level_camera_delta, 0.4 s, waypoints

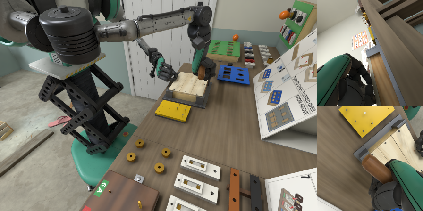R 207 269 500, 81 58 -5, -55 79 26, 0, tips 19 65 98, 20 42 63, 6 40 64, -10 36 61, -19 30 55. L 79 332 610, 85 19 -49, 48 10 87, 0, tips 16 -39 106, 19 -53 108, 6 -44 70, -10 -41 62, -21 -40 56. Base. Camera 1185, -1 62 78, 100 2 0

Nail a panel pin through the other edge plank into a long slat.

R500499500503500500500t506516475i499499498m500501499r499502495l501502494 L499504499500500500511t502512501i498487500m500500502r500501503l500500502 B500500500
